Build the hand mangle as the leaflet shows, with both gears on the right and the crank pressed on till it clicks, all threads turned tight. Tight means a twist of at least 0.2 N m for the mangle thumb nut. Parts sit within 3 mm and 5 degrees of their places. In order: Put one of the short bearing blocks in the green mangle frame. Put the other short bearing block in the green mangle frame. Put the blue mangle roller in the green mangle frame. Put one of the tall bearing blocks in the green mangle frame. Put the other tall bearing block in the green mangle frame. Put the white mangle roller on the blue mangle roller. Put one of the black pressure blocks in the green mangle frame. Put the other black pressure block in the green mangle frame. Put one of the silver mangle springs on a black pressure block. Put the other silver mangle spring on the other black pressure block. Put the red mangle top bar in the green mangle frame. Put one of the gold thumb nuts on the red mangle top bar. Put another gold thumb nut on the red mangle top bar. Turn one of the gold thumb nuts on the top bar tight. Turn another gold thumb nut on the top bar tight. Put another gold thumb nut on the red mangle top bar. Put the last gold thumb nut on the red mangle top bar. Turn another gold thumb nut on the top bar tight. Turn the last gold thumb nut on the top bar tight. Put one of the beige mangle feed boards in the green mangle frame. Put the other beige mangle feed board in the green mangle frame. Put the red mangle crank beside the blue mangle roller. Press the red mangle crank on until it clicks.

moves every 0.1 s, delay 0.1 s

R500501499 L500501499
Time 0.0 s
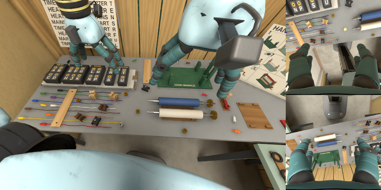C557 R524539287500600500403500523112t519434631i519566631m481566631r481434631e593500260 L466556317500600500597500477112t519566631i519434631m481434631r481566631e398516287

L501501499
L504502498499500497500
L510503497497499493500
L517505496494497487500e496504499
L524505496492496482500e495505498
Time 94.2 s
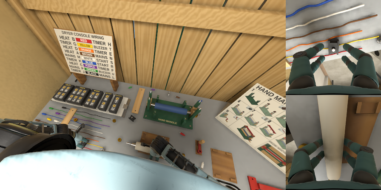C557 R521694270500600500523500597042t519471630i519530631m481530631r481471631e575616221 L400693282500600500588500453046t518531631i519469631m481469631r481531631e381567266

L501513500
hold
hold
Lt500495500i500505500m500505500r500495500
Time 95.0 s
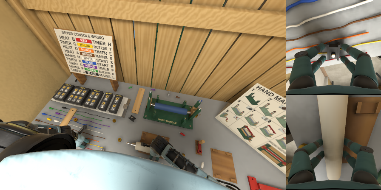C557 R521694270500600500523500597042t519471630i519530631m481530631r481471631e575616221 L400697282500600500588500453036t518526631i519473631m481473631r481526631e382570266

Lt500495500i500505500m500506500r500495500
Lt500495500i500505500m500506500r500495500
Lt500499500i500501500m500502500r500498500
Lt500494498i500509497m500509497r500491497
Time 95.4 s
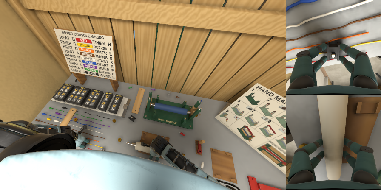C557 R521694270500600500523500597042t519471630i519530631m481530631r481471631e575616221 L400697282500600500588500453029t518522632i519477631m481477632r481523632e382570266

Lt500490496i500517494m500516494r500484494
Lt500487495i500521492m500521492r500480492
Li500520493
Lr500481493
hold
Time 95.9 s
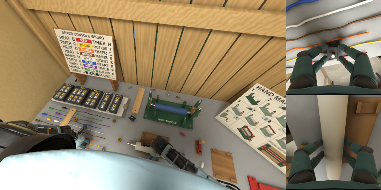C557 R521694270500600500523500597042t519471630i519530631m481530631r481471631e575616221 L400697282500600500588500453026t518521630i519478631m481479631r481521631e382570266

hold
R501489499 L500489500
R501477500 L500476500
R502467502 L500461499
R504465505 L500453498
R508464511 L500450499
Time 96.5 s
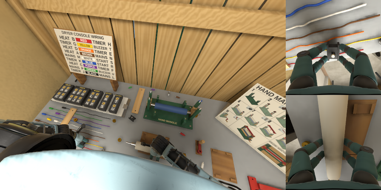C557 R521686270500600501523499597042t519471630i519530631m481530631r481471631e577615220 L400688282500600500588500453026t518521630i519478631m481479631r481521631e380559267

R513466518e511498510 L501454500
R520464527e513497516 L501469499
R526461535e514496521
R530455542e513495525
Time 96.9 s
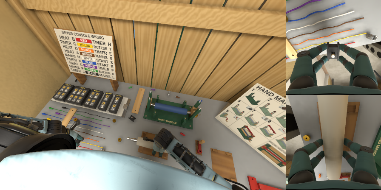C557 R526674277500600500523500597042t519471630i519530631m481530631r481471631e581614225 L400673282500600500588500453026t518521630i519478631m481479631r481521631e379546269

R532451546e512494529
R534449548e511492532
R535449549500500500500e510490535
R534452551e508488539
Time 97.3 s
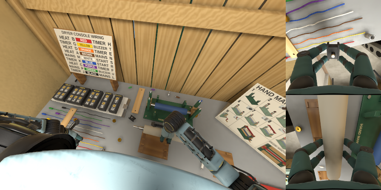C557 R537658293500600500523500597042t519471630i519530631m481530631r481471631e585611235 L400673282500600500588500453026t518521630i519478631m481479631r481521631e380546268

R533457554
R530465560
R527474565
R523483568
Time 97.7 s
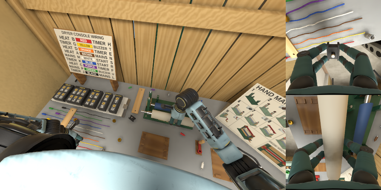C557 R548644313500600500523500597042t519471630i519530631m481530631r481471631e585606251 L400673282500600500588500453026t518521630i519478631m481479631r481521631e379546268

R519491566
R515498556
R511504543
R507514527
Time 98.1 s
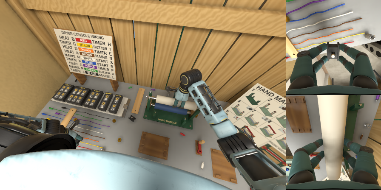C557 R554642335500600499523501597042t519471630i519530631m481530631r481471631e581598265 L400673281500600500588500453026t518521630i519478631m481479631r481521631e379546268

R504524515
R502535505
R501541501
R501543498 L500500499
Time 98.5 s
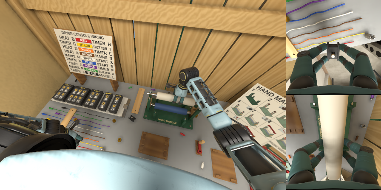C557 R555651341500600499523501597042t519471630i519530631m481530631r481471631e577598268 L400673281500600500588500453026t518521630i519478631m481479631r481521631e379546268

R500539498
R500526498
R500513498
hold
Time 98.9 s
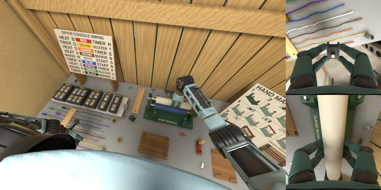C557 R555664341500600500523500597042t519471630i519530631m481530631r481471631e575598267 L400673281500600500588500453026t518521630i519478631m481479631r481521631e379546268

hold
R500498498
hold
Ri501461483m501461483r501539482
hold
